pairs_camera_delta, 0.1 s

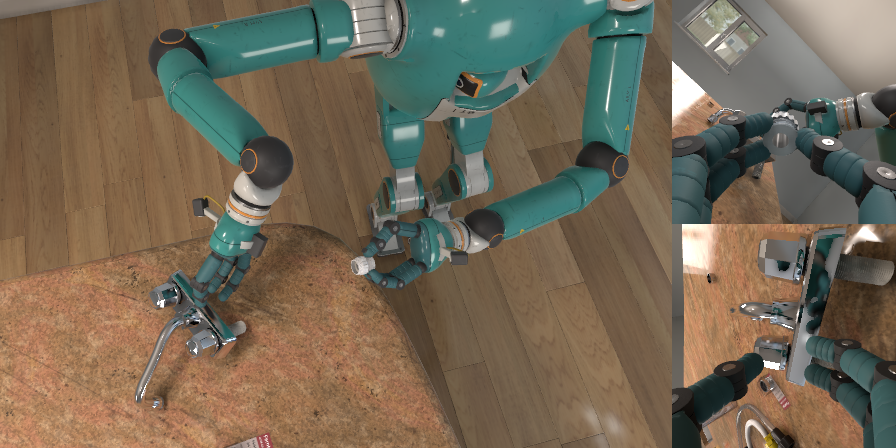R -191 107 898, -41 82 40, 38 -24 89, 30, tips 0 -24 144, 12 24 146, -12 23 146. L 56 58 917, -86 21 -47, -7 -95 -30, 16, tips 0 16 144, 12 -16 146, -12 -17 146. Camera 1895, 1 -40 -92

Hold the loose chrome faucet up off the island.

R: position x=+0 y=+0 z=+1 rotation rx=+0.0 ry=+0.1 rz=+0.3 grip=+9 thumb thumb_x=+0 thumb_y=-5 thumb_z=+1 index index_x=+0 index_y=+4 index_z=+1 middle middle_x=+0 middle_y=+4 middle_z=+0 | L: position x=+0 y=+0 z=+0 grip=-15 thumb thumb_x=+0 thumb_y=-11 thumb_z=-4 index index_x=+0 index_y=+9 index_z=-3 middle middle_x=+0 middle_y=+8 middle_z=-2
